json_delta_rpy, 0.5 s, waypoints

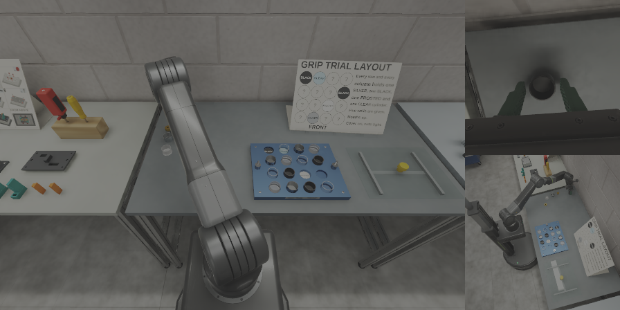R 785 252 27, 12 0 -99, 0 -100 0, 52. Base. Head 0 49. Camera -89 2 670, 66 0 -75, 0 -100 0

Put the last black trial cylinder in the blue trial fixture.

{"arm": {"position": {"x": -0.1, "y": -0.4, "z": 2.7}, "grip": 0.31}, "base": {"forward": 0.0, "left": -0.1, "turn_left": 0.0}, "head": {"pan": -0.1, "tilt": 0.0}}
